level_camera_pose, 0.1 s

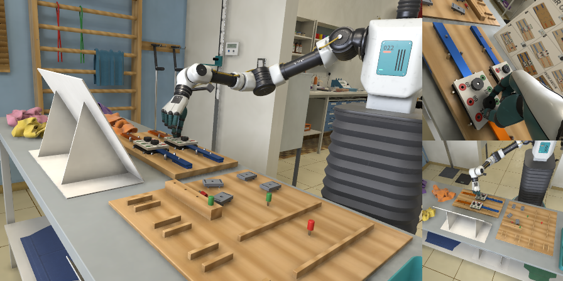R -108 255 1103, 0 100 0, -36 0 -93, 11, tips 13 30 125, 16 66 125, 6 45 69, -10 42 61, -22 40 56. Base. Camera 315, 2 24 97, 100 -7 0
R473564526500600500464500407011t500500500i500500500m500500500r500500500l500500500 B500500500

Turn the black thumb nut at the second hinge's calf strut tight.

R473564526500600500464500407001t504500500i499501500r500500501l501500499
